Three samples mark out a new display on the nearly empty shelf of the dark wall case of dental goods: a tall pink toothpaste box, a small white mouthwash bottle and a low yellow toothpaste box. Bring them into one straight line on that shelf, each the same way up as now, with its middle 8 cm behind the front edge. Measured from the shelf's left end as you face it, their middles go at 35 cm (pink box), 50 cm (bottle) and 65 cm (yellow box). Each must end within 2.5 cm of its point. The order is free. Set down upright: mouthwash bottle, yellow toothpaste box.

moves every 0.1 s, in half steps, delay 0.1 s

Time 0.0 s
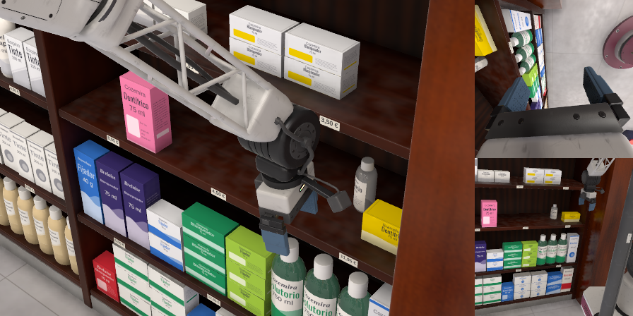C536 R516711495512599503451509413094e422557417

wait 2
R503502504498498499500
R507506508497496496500
R510510510495496493500e504514509
R514512517493494492500e504520514
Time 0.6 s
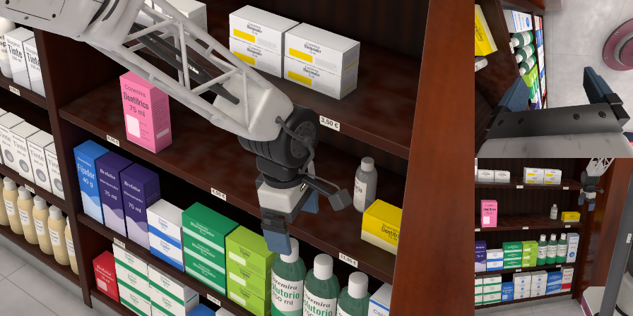C536 R517712497515599501453508412094e423559419

R517516523492490489500e506524517
R521520528492488486500e508530523
R524524532491488483500e507536525
R525526537490486481500e506542526
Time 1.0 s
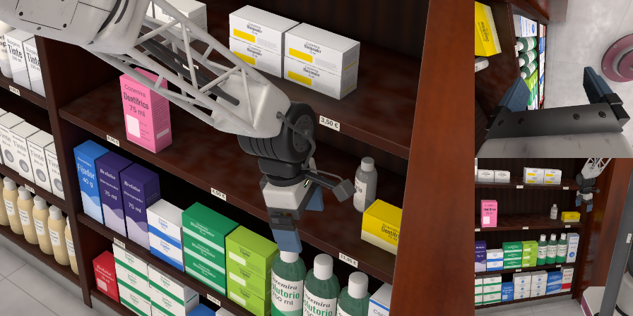C536 R522717502525597497461507408094e424565423

R524528543489484478500e504546530
R524532548489482478500e503552531
R523534552490482476500e501558531
R521532557491480475500e498560529
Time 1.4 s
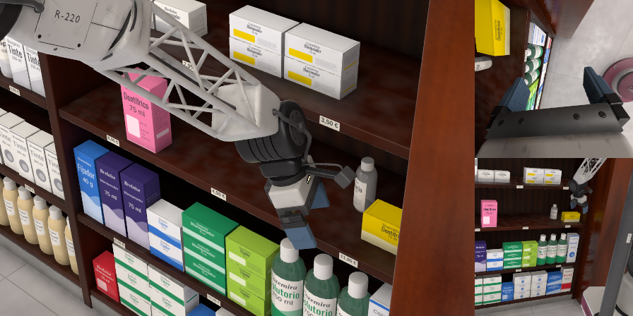C536 R527722511538592493472505404094e425573428

R518534558492480473500e494564527
R512536560494480474500e492566526
R508534559494478474500e490566522
R502534561496478475500e487566518
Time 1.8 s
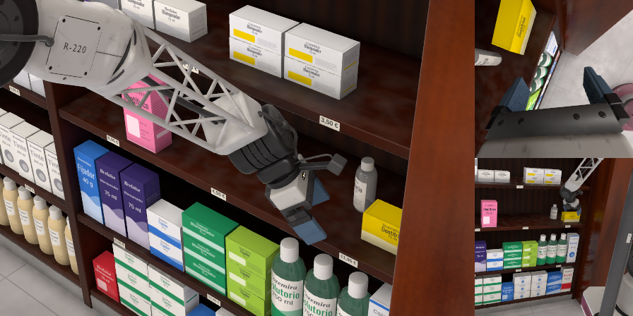C536 R530730524556583495487503401094e425586434

R499532559498480476500e485566514
R495530554499480477500e484564512
R492528551500480479500e484558507
R490524547499482481500e485554506
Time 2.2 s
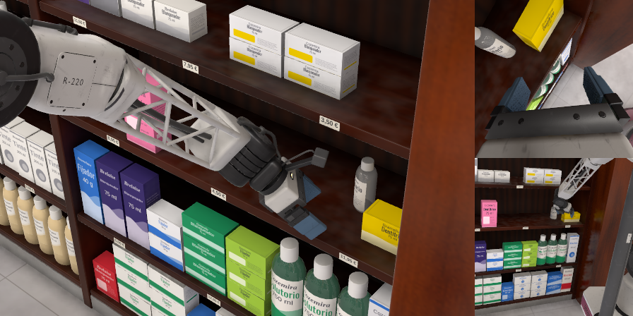C536 R530736536569572503503501400094e422600438

R488524542500484484500e485548506
R489520533501488487500e487540502
R490514526501490489500e488532500
R491510520502492492500
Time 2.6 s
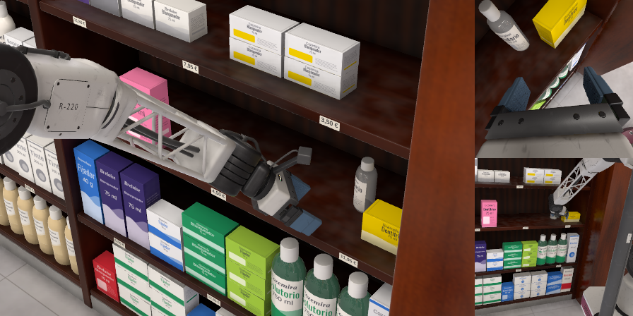C536 R527741544576564510513500401094e419610439

R494508510500494496500
R497504505
hold
hold
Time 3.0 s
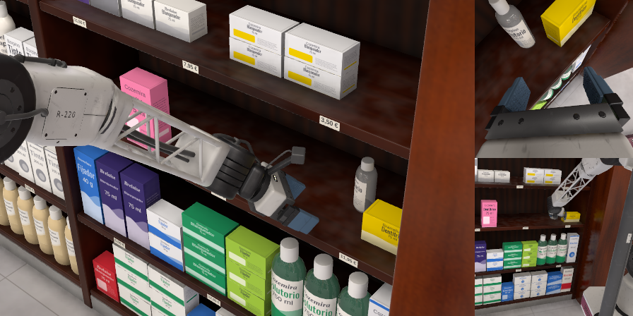C536 R526742547578562513517500401094e418614439

R502500501501500498497
R510500510502500497500
R523502524501500494500
R539504545501500489497
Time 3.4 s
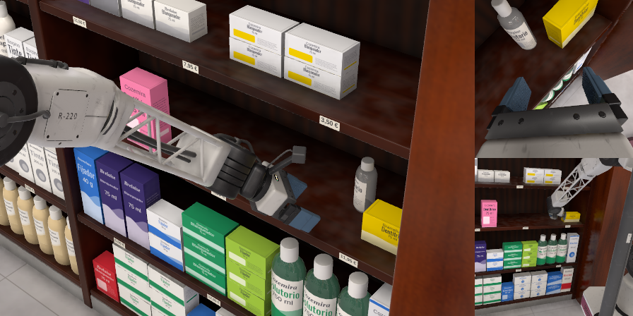C536 R529743549579560514517500401091e419616441

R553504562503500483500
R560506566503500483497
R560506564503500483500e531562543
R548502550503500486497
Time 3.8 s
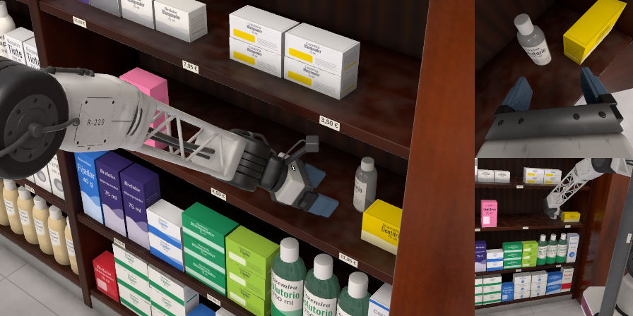C536 R541744562585550514517500401085e426627451

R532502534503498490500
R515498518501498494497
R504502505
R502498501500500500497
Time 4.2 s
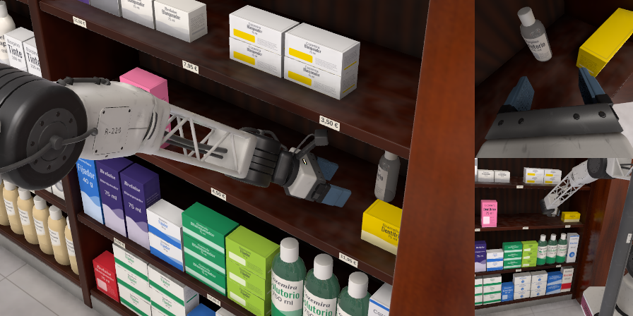C536 R545744567588546515517500401079e428632454

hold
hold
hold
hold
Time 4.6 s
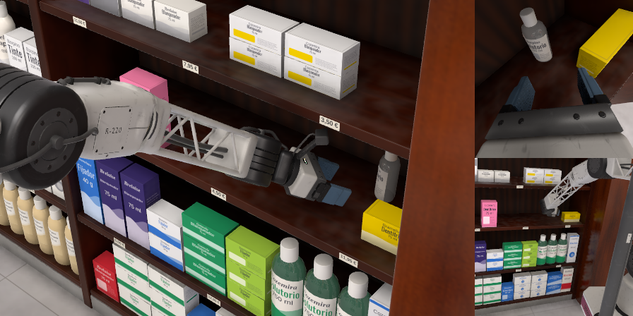C536 R545744567587546515517500401076e428632454

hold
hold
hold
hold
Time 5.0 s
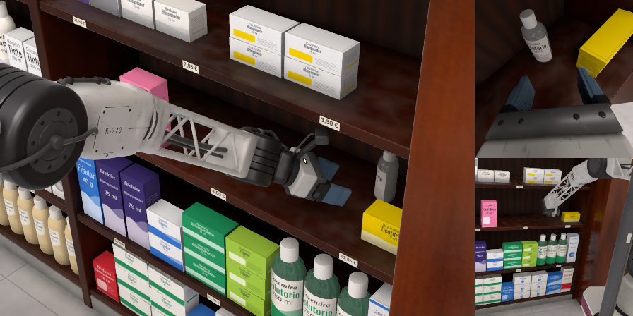C536 R545744567588546515517500401076e428632454

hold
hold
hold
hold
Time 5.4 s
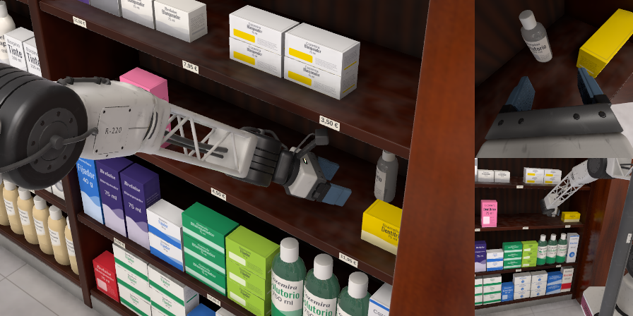C536 R545744567588546515517500401076e428632454

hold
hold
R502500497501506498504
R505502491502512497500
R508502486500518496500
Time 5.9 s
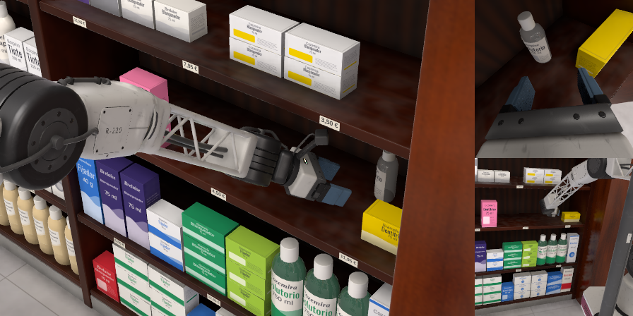C536 R545744567588545513514500401076e428632454

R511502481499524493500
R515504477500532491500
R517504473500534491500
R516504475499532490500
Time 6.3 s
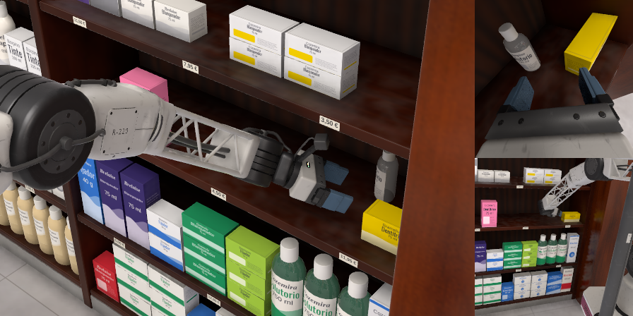C536 R549744561591540492491500400080e431636459

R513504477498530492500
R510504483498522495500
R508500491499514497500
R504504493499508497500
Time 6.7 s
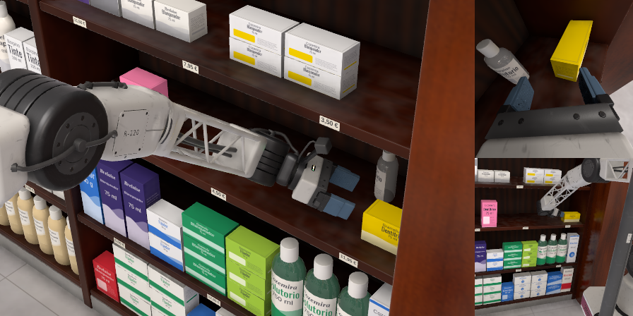C536 R551745558591536478476500403080e433638462

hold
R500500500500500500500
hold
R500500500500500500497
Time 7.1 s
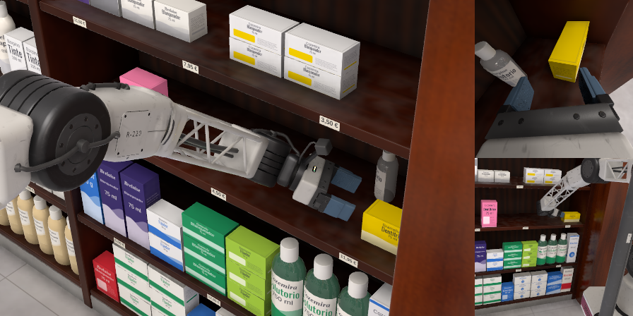C536 R551745557590535476474500403080e433639463

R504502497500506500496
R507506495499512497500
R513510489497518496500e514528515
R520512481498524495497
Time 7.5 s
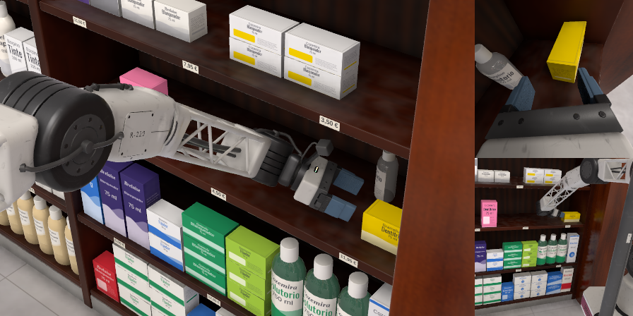C536 R553747556589534468466500406076e435642465

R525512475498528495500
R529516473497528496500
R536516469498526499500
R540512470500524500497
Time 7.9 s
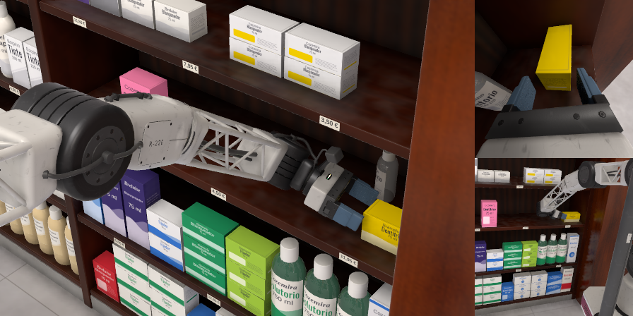C536 R559750550581531450448500415073e442649469

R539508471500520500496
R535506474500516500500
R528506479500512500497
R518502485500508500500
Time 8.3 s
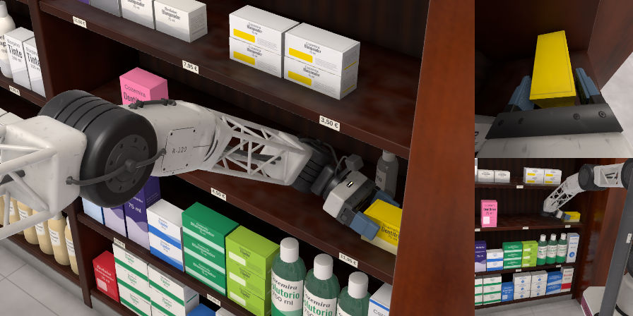C536 R566751545575531441438500421066e447652470

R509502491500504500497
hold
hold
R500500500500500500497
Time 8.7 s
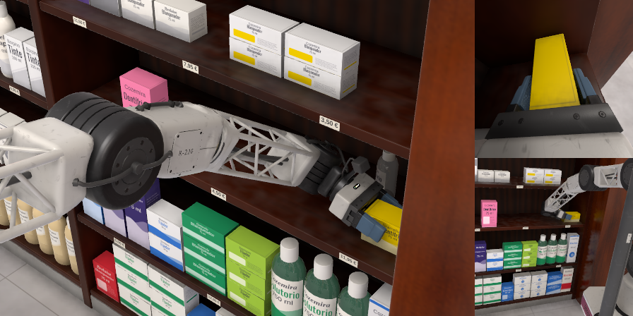C536 R568751543573531439436500423063e449653470

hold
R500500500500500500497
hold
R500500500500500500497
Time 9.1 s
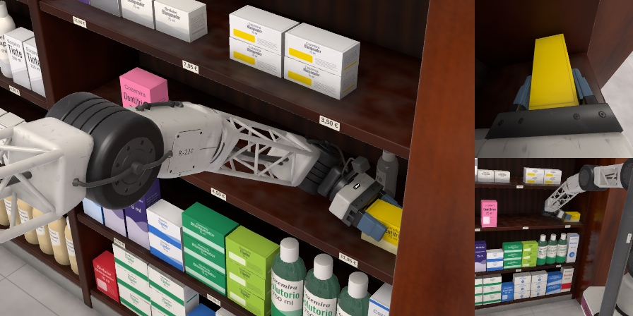C536 R568751543573531439436500423057e449653470

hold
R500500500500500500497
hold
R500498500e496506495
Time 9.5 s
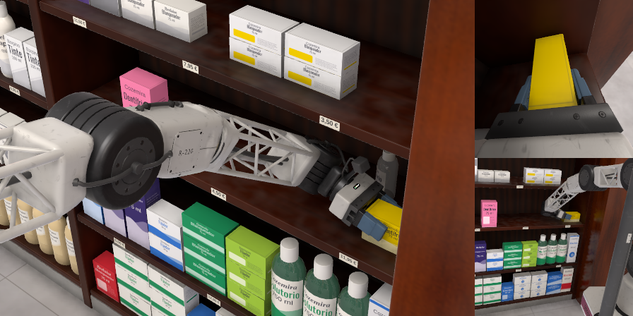C536 R568751543573531439436500423054e449653470

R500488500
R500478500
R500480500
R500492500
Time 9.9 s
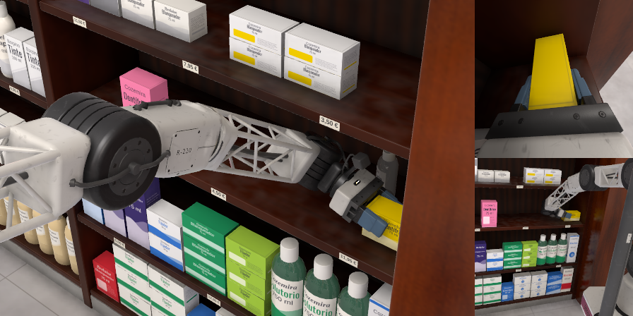C536 R568748543573531439436500423054e448652469

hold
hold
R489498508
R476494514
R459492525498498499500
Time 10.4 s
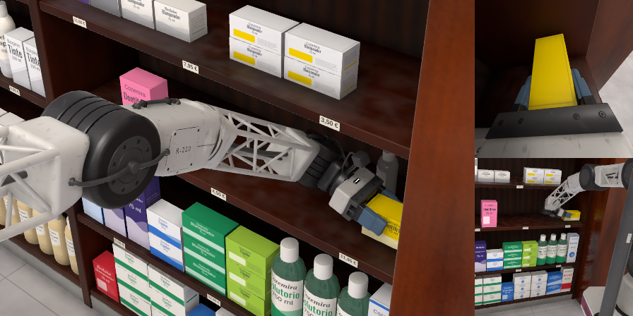C536 R567748544573531439436500423054e448651469

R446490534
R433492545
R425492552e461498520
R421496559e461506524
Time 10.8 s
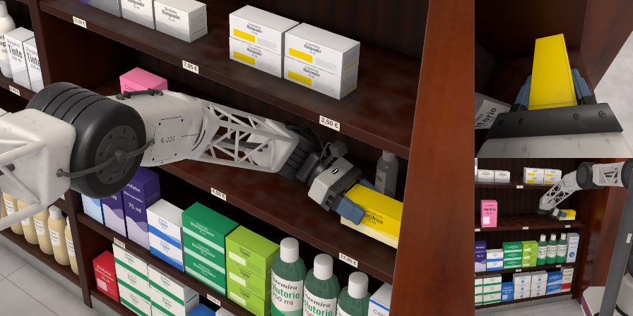C536 R556746551574531440437500423054e442649472

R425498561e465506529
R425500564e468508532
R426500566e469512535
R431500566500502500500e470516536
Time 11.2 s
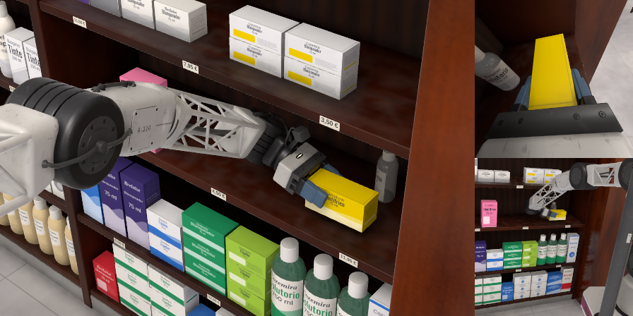C536 R539746564574531440437500422054e434650478

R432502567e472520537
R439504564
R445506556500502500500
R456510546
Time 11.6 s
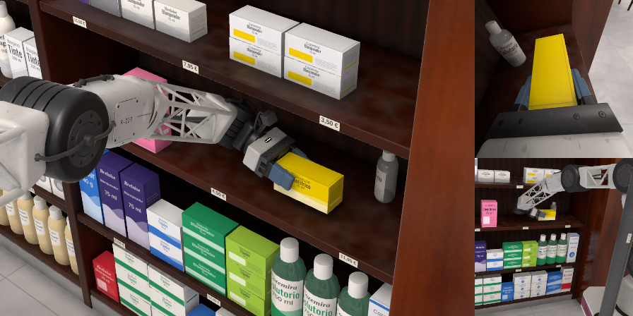C536 R523747580573531439436500423054e427655488

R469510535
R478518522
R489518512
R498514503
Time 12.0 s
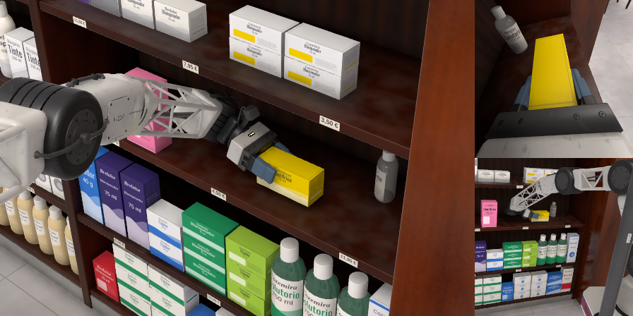C536 R517750587573531439436500424054e425659492

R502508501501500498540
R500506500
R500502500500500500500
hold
